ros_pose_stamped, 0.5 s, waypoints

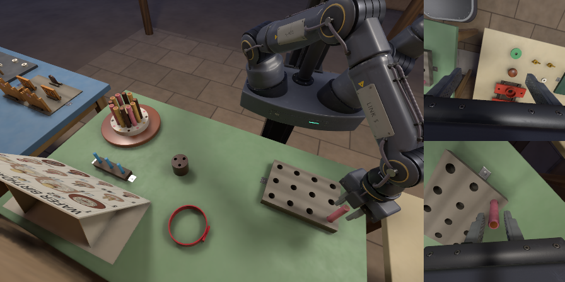R 507 135 115, 0 -1 -100, 80 61 0, 32. L 331 439 264, 0 0 -100, 0 100 0, 110. Base. Camera 813 -168 659, -61 -16 -78, -28 96 3
right_pose: {position: {x: 0.5067, y: 0.1351, z: 0.1153}, orientation: {x: 0.444, y: 0.896, z: -0.003, w: 0.001}}
right_gripper: {position: 0.0321}
left_pose: {position: {x: 0.3306, y: 0.4392, z: 0.2645}, orientation: {x: 0.000, y: -1.000, z: 0.001, w: 0.001}}
left_gripper: {position: 0.1100}
base: {forward: 0.0000, left: 0.0000, turn_left: 0.000}

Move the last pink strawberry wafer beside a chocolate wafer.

right_pose: {position: {x: 0.5066, y: 0.1326, z: 0.1108}, orientation: {x: 0.444, y: 0.896, z: -0.001, w: 0.001}}
left_pose: {position: {x: 0.3305, y: 0.4395, z: 0.2644}, orientation: {x: 0.000, y: -1.000, z: 0.000, w: 0.000}}
base: {forward: 0.0003, left: 0.0000, turn_left: 0.000}
